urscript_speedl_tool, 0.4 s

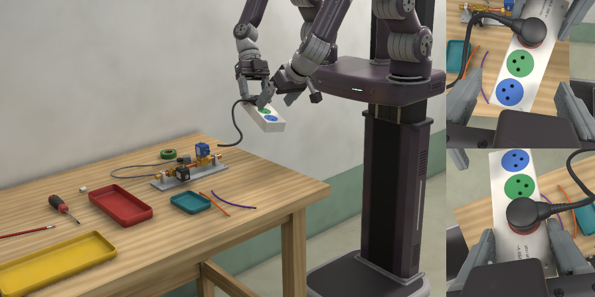R 76 416 1500, 9 82 -57, -91 -16 -38, 64. L 120 399 1401, -42 74 53, 84 10 54, 90. Base. Camera 699, -2 35 93, 100 7 0

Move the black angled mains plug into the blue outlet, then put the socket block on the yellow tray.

speedl(in_tool([0.000, 0.000, 0.000, 0.00, 0.00, 0.00]), a=5) # right
rq_move(110) # right
speedl(in_tool([0.044, 0.009, -0.020, 0.26, -0.14, -0.64]), a=5) # left
rq_move(124) # left
set_base([0.000, 0.000, 0.000])
